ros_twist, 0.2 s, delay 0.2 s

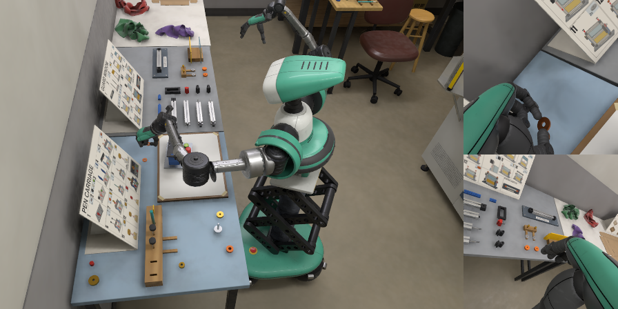R 404 -459 329, 0 1 -100, 100 0 0, 96, tips 15 -12 123, 21 106 124, 4 106 125, -13 107 122, -28 104 102. L 644 188 54, 1 0 -100, -98 -22 -1, 8, tips 18 -30 106, 18 -61 108, 7 -44 64, -10 -41 58, -22 -41 52. Base. Camera -90 1158 1286, 22 -64 -73, -92 -38 6

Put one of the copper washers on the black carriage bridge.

right_twist: {linear: {x: 0.000, y: 0.000, z: 0.000}, angular: {x: 0.00, y: 0.00, z: 0.00}}
right_gripper: {position: 0.096}
right_thumb: {thumb_x: 0.000, thumb_y: 0.000, thumb_z: 0.000}
right_index: {index_x: 0.000, index_y: 0.000, index_z: 0.000}
right_middle: {middle_x: 0.000, middle_y: 0.000, middle_z: 0.000}
right_ring: {ring_x: 0.000, ring_y: 0.000, ring_z: 0.000}
right_little: {little_x: 0.000, little_y: 0.000, little_z: 0.000}
left_twist: {linear: {x: -0.168, y: -0.086, z: 0.076}, angular: {x: -0.01, y: -0.01, z: 0.04}}
left_gripper: {position: 0.004}
left_thumb: {thumb_x: 0.000, thumb_y: 0.000, thumb_z: 0.000}
left_index: {index_x: 0.000, index_y: 0.000, index_z: 0.000}
left_middle: {middle_x: 0.000, middle_y: 0.000, middle_z: 0.000}
left_ring: {ring_x: 0.000, ring_y: 0.000, ring_z: 0.000}
left_little: {little_x: 0.000, little_y: 0.000, little_z: 0.000}
cmd_vel: {linear: {x: 0.000, y: 0.000}, angular: {z: 0.00}}
